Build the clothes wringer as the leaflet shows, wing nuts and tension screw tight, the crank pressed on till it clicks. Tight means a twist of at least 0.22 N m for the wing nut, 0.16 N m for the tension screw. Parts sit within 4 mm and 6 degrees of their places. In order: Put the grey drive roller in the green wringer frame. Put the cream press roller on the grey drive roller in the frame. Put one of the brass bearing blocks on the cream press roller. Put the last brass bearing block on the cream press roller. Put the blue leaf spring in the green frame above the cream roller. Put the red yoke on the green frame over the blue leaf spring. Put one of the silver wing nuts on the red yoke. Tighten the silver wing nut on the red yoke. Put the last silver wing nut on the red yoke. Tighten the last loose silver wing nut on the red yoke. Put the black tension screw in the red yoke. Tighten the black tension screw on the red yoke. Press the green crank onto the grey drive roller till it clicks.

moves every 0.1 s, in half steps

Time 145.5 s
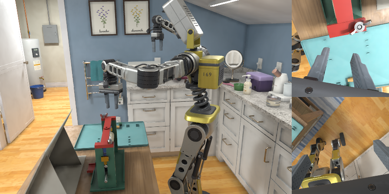C516 R520539680500600500548500588110e580517705 L452596534500600500406500533038e496546478

L473534596500484500500
L469538594500484500500
L468542592501484502500e436516569
L469546590501486502500e443512571
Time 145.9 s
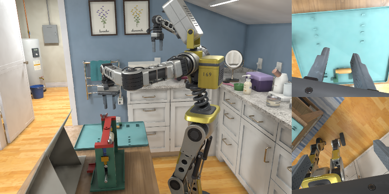C516 R520539680500600500548500588110e580517705 L446605556501600500402501521038e480551492

L465546587501486502500e448518578
L465546587500484500500e454524580
L465548587500484500500
L465548587501486502500
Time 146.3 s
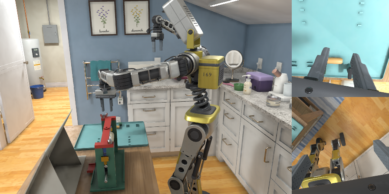C516 R520539680500600500548500588110e580517705 L438615575501600499400501509038e469555511

L466546589501486502500
L466548586501484502500
L465546585500484503500
L466544582500486503500
